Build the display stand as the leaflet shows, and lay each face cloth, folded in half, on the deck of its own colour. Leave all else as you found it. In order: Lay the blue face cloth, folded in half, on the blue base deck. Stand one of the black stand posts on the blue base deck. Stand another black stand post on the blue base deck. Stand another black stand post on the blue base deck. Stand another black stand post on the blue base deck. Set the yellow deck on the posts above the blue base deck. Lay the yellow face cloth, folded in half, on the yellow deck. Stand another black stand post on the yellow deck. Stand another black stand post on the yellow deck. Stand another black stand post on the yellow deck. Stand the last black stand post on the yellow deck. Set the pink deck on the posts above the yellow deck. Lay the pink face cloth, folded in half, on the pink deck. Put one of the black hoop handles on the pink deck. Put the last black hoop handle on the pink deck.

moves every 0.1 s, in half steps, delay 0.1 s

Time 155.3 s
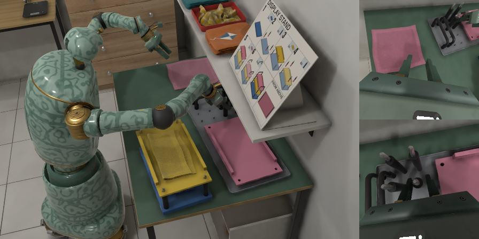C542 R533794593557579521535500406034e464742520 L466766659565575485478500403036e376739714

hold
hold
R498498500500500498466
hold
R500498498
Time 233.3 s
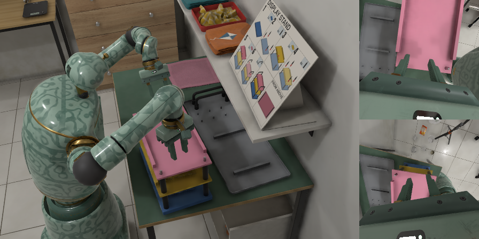C542 R481726457506600494424501435036e423694418 L464741544518589458404508475051e433717630

L532516571514502498500
L532516571514502500500
L534516569514500498504
L533522563514500498500
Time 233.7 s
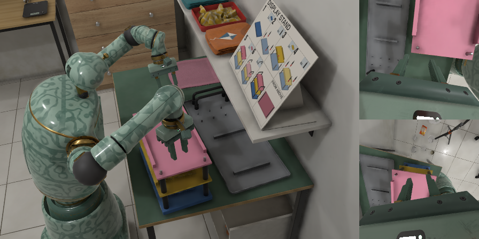C542 R481726457506600494424501435036e423694418 L472744559518592467403511477055e430720636

L530528555512500499500
L531536545510500499500e501530512
L530542537508500497500
L528544531508500497500
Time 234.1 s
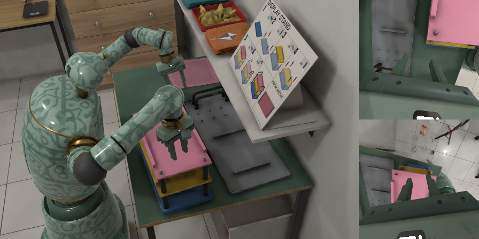C542 R481726457506600494424501435036e423694418 L479752571519595474403514479055e429724640

L523540528508500497500
L519532522
L514524517504498500500
L509516511
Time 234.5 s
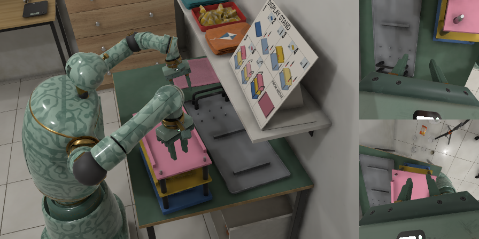C542 R481726457506600494424501435036e423694418 L484760577521595478404516479055e429731641

L505508506
L500504502
hold
hold
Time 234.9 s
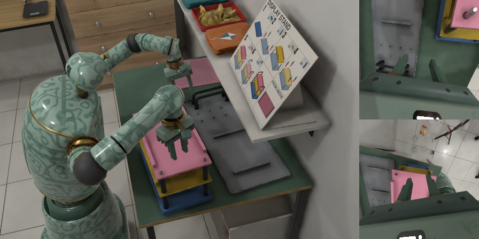C542 R481726457506600494424501435036e423694418 L485762578521596479404516479055e429732642

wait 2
L500498500
R496498502502500500500
R487496512508502497500e485498496
R477496525513504492500e469494491
R466494538521506492500e458494487
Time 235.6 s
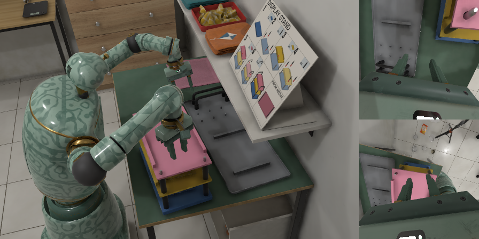C542 R480726458507600496424503435036e422694418 L485762578521596479404516479055e429732641

R455492551533510492500e448498482
R447492562542514493500e439504479
R438488571548516497500e437510479
R434484576553520502500e437514479
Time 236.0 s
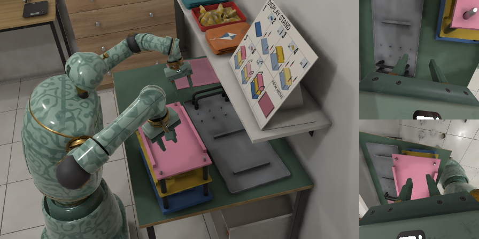C542 R473725467513598514421519442036e411693414 L485762578521596479404516479055e429732641

R438480573553522506500e441518480
R443478567549520511500e450520482
R454480554544518511500e460518484
R466482536531512511500e472516487
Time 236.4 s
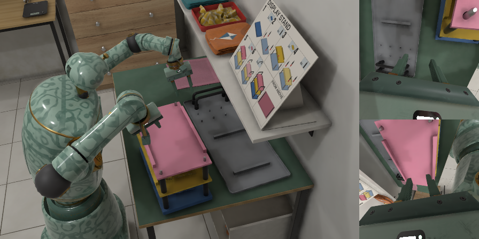C542 R458721485516585551412535469036e398696410 L485762578521596479404516479055e429732641

R480488520519506506500e487510493
hold
hold
hold
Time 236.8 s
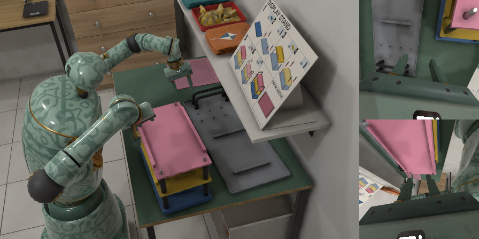C542 R453719490515577562408535480036e394699409 L485762578521596479404516479055e429732641

hold
R498500500 B500504500
B500511500
B501518500
B501525500
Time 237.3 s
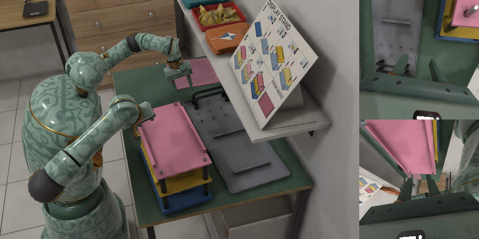C542 R453719491515577563408535480036e394699411 L485762579521596479404516479055e429732643

B501531500
B501537499
B501543499
R498498502 B501549500
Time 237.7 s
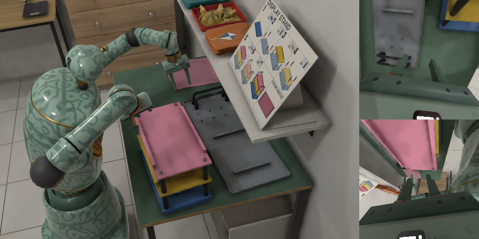C542 R451719503515577562408535480036e391699424 L483762590521596479404516479055e427732657

B502554500
B502558500
B502561500
B502564500
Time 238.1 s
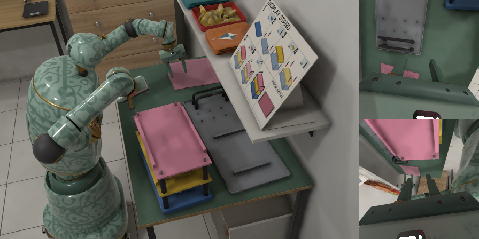C542 R446719528515577562408535480036e387699447 L478762616521596479404516479055e422732680

B502567499
B502569499
B502570500
B502570500
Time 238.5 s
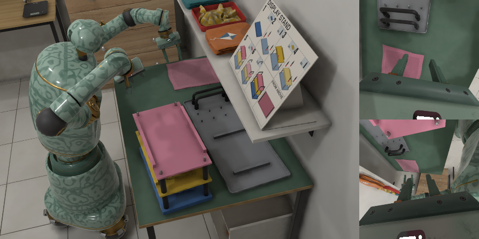C542 R440719557515577562408535480036e381699476 L473762645521596479404516479055e417732709

B502570500
B502569500
B502568500
B502565499
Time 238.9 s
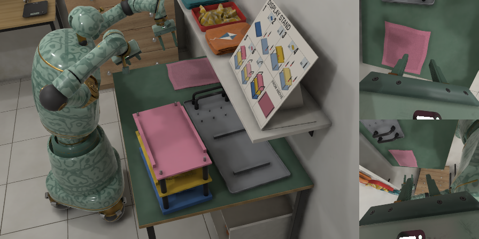C542 R435719588515577562408535480036e375699507 L467762676521596479404516479055e411732740

B502561499
B502557500
B502553500
B501548500
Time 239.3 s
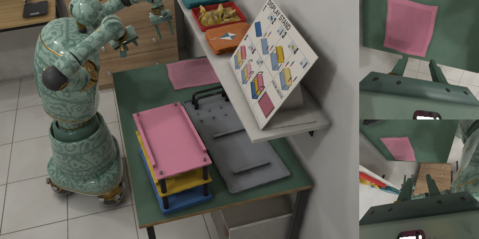C542 R429719615516577562408535480036e370699534 L462762703521596479404516479055e406732767

B501543500
B501537500
B501531500
B501524500
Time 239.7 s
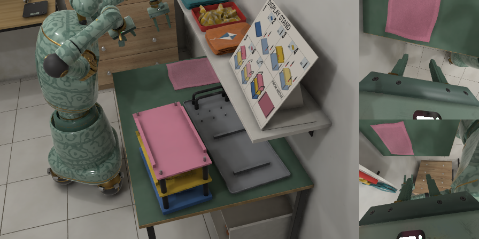C542 R426719633516577562408535480036e366699553 L458762720521596479404516479055e403732786

B501518499
B500510500
hold
hold
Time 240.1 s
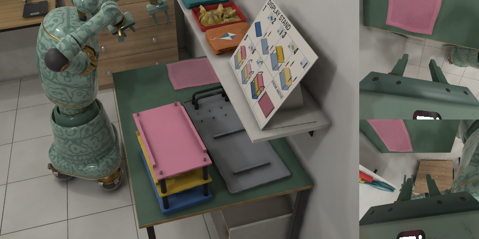C542 R424719643516577562408535480036e365699561 L457762730521596479404516479055e401732794

hold
hold
hold
hold
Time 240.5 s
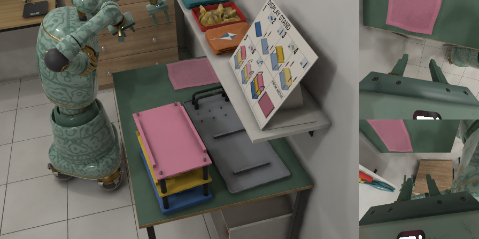C542 R424719642515577562408535480036e365699561 L457762730521596479404516479055e401732794

hold
R500500498
R503500492502502500500
R508502481504506500500
R513504470506508501500
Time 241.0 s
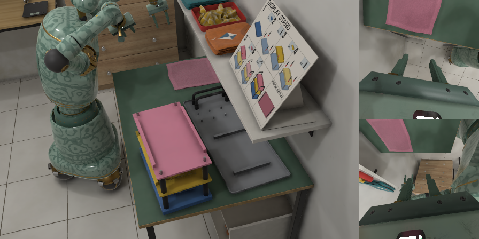C542 R425719642516576563408535481036e365699561 L457762730521596479404516479055e401732794

R520510460508510503500e503542473
R525518453510514503500e507556469
R529526450511514505500e510564467
R533534452511512507500e518570468
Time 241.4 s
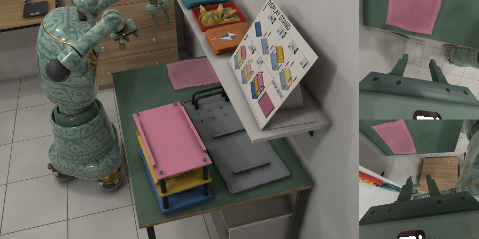C542 R429722633520572566406534491036e365709555 L457762730521596479404516479055e401732794

R535546458511512509500e527576471
R539556469509508511500e539580475
R540564483508504513500e553576484
R542570501502502514500e568574492
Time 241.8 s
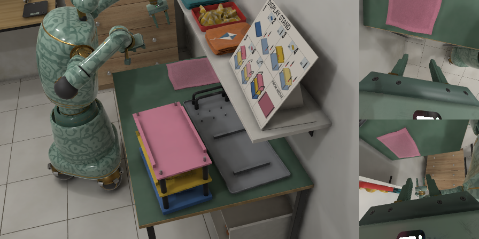C542 R437731624520567571404528501036e372725549 L457762730521596479404516479055e401732794

R540572520498498514500e579566501
R538572536491494513500e586552510
R536568548485492510500e593540522
R532562555481492506500e594532530
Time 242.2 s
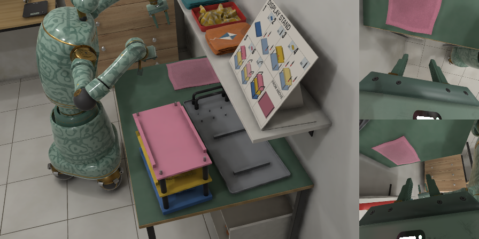C542 R447747628512570571402518499036e388740549 L457762730521596479404516479055e401732794

R528556555476490503500e584508533
R526550553472490499500e579486539
R522542548470492497500e571476542
R516536538469494495500e561470543
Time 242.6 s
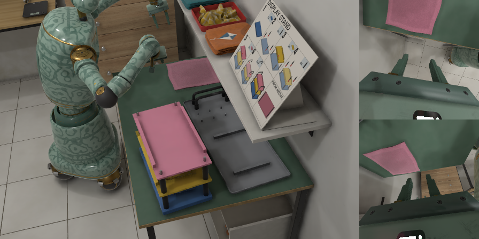C542 R453759639505580560401513490036e408742557 L457763730520596479404516479055e401732794

R518528530469496491500e548468537
R517522522473498489500e540470536
R516516516477498491500e529470529
R513510509481498492500e523476526
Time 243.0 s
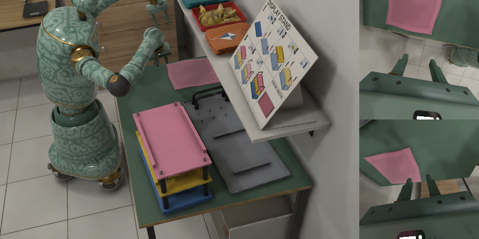C542 R458767647507592538403515482036e419736566 L457762730521596479404516479055e401732794

R509506505487500493500e514480519
R502504502494500497500e507492509
R500500500498500498500e502500502
Re500500500
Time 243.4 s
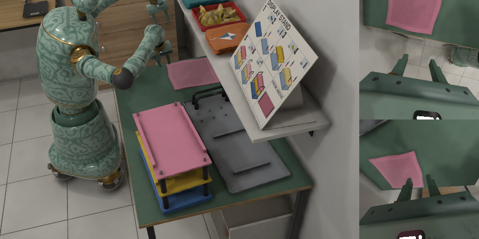C542 R460769649511596527404517479036e423731570 L457762730521596479404516479055e401732794

hold
hold
R504502502500500500503 L499506490
R512508503500500500508 L502514480
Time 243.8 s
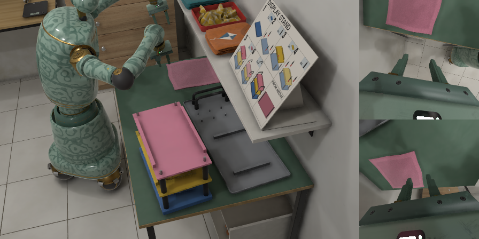C542 R460769649511596527404517479036e423731570 L457762730521596479404516479055e401732794

R521514504 L506524463500500498500
R529518505500500498507 L508532449
R535522504 L510538443500500498500
R537524506500500498504 L509542441
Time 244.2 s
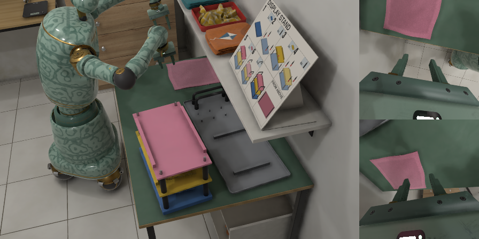C542 R465772650512596527404518479051e425732572 L458768722521595479404517479055e405735790

R537528508 L514542446500500496500
R535532506502500498500 L519544454
R535536506 L526546467
R535540506500500496500 L534548476500500498500
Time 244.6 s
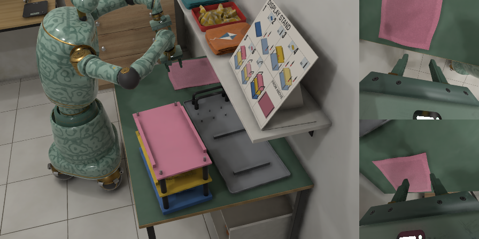C542 R473779651512595528404518479055e428735575 L461777710523595479404518479055e411740782

R533542506 L538550482
R531544507 L538550482500500498500
R533544506 L538548484
R533542506 L537546488
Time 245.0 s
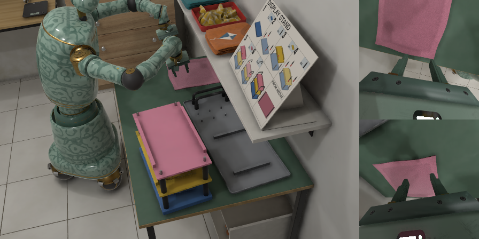C542 R481789653514595527404520479055e431739578 L470789705523595479404519479055e415748774

R531538507500500500500 L535540492500500500500
R529532507500500504500 L532534496498500504500
R529526507499500506500 L530528501499500506500
R529522507499500508500 L529524505499500508500
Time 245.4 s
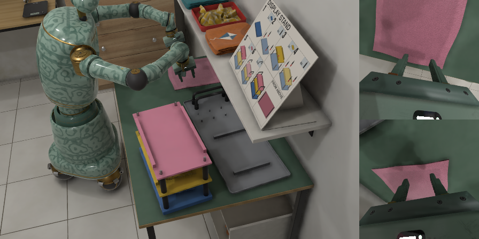C542 R488798654512595527404518479055e435743584 L478798703522595479404517479055e417754768

R525520505499500508500 L527518507497500508500
R523518503499500506500 L523516505497500506500
R519514504499500506500 L519514504498500504500
R514510502498500504500 L514510502500500504500
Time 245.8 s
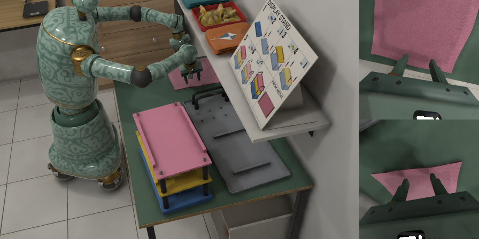C542 R494803656506596527403512479055e439745591 L484803704515596477403511479055e418756761

R510506501498500502500 L508506503
R504504502 L504502502500500500500
L502500500
L500500500
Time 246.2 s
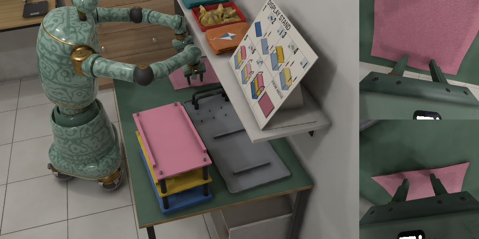C542 R497805656503597525403509478055e441746594 L486805705513596477403508479055e419756758

L498498500500500500500
R500498500 L498498500
L500498500
R502500500500500502500 L502500500498500502500
R504502502498500504500 L504502500498500504500
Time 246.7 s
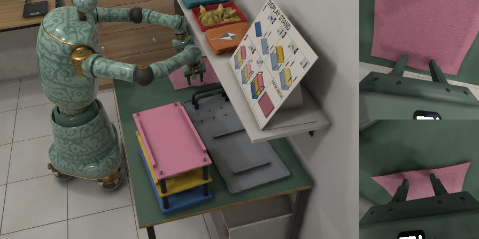C542 R497805656503597525403509479055e441746594 L487806705513596477403508479055e419756758

R506504503497500508500 L506506499499500508500
R508506503499500508500 L508506501499498508500
R506506503499500508500 L508506501499498508500
R504506504499500506500 L506506499499500506500
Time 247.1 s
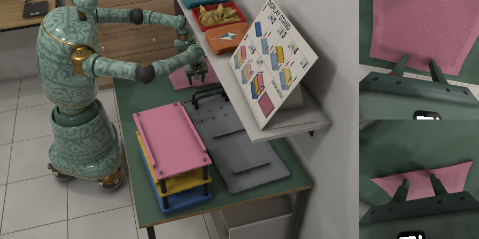C542 R499806657499597524402504478055e442746599 L488807705509597476402504479055e420756752

R504506502 L502506500498500504500
R502506500498500502500 L500506500
R500504500 L500504500
hold
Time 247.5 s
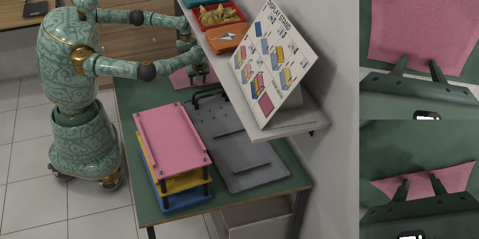C542 R500807657495597524402500478055e444747603 L489809705505597475402499479055e420755748

L500502500
hold
R500502500
hold
R500502500500500500496 L500500500500500500495
hold
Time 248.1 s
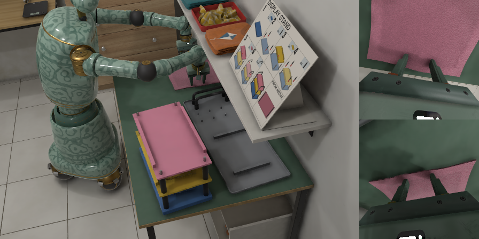C542 R500808657495597523402500478053e444747603 L489809705505597475402499479054e420755748

L500502500
hold
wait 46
R500502500500500500495 L500502500500500500496
hold
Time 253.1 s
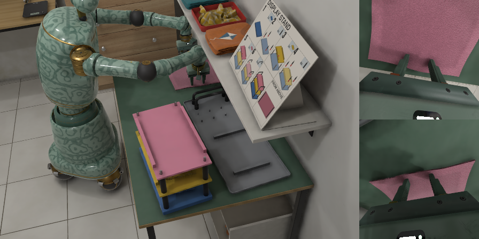C542 R500808657495597523402500479049e444747603 L489809705505597475402499479050e420755748

hold
L500502500500500500497
hold
hold
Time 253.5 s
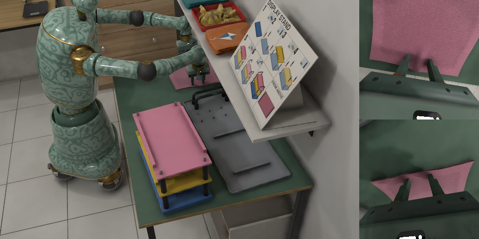C542 R500808657494597523402500479046e444747603 L489809705505597475402499478044e420755747

R500504500500500500496 L500502500500500500497
hold
R500502500500500500496
R498502500500500500497
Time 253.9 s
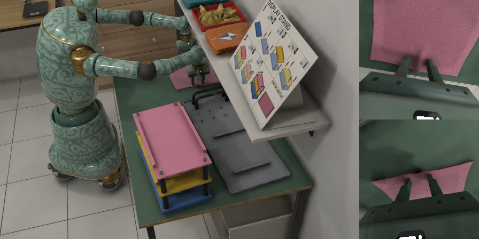C542 R500808657495597523402500479042e444747603 L490809705505597475402499478041e420755747

hold
hold
R498504500500500500497 L498502500500500500496
hold
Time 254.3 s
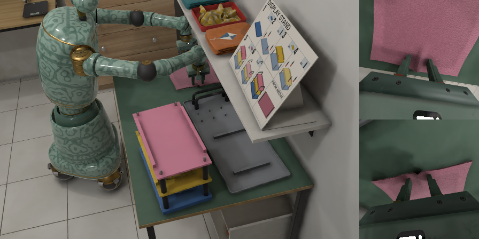C542 R500808657495597523402500479037e444747603 L489809705505597475402499478041e420755747

hold
hold
R500502500500500500496 L500502500500500500495
hold
R498504500500500500497
